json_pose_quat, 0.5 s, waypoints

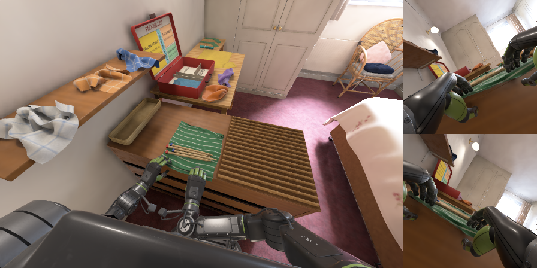R 347 111 682, 74 15 -66, 67 -7 74, 34, tips 15 26 123, 21 72 124, 4 77 125, -13 77 122, -27 74 109. L 362 246 683, 70 -30 -65, -67 7 -74, 38, tips 15 -23 124, 21 -74 125, 4 -77 125, -12 -74 122, -28 -75 109. Base. Head 12 50. Camera 94 18 1309, 63 13 -77, 21 -98 0
{"right": {"position": [0.347, 0.111, 0.682], "rotation": [0.229, 0.644, 0.644, 0.343], "gripper": 0.034, "thumb": [0.015, 0.026, 0.123], "index": [0.021, 0.072, 0.124], "middle": [0.004, 0.077, 0.125], "ring": [-0.013, 0.077, 0.122], "little": [-0.027, 0.074, 0.109]}, "left": {"position": [0.362, 0.246, 0.683], "rotation": [0.194, -0.572, 0.707, -0.368], "gripper": 0.038, "thumb": [0.015, -0.023, 0.124], "index": [0.021, -0.074, 0.125], "middle": [0.004, -0.077, 0.125], "ring": [-0.012, -0.074, 0.122], "little": [-0.028, -0.075, 0.109]}, "base": [0.000, 0.000, 0.000], "head": [0.208, 0.872]}

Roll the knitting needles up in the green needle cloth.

{"right": {"position": [0.356, 0.111, 0.680], "rotation": [0.279, 0.617, 0.629, 0.383], "gripper": 0.033, "thumb": [0.015, 0.024, 0.124], "index": [0.021, 0.071, 0.126], "middle": [0.004, 0.075, 0.125], "ring": [-0.013, 0.068, 0.122], "little": [-0.027, 0.070, 0.109]}, "left": {"position": [0.368, 0.245, 0.681], "rotation": [0.241, -0.544, 0.688, -0.416], "gripper": 0.029, "thumb": [0.015, -0.026, 0.124], "index": [0.021, -0.067, 0.126], "middle": [0.004, -0.069, 0.125], "ring": [-0.012, -0.068, 0.122], "little": [-0.027, -0.070, 0.109]}, "head": [0.206, 0.872]}
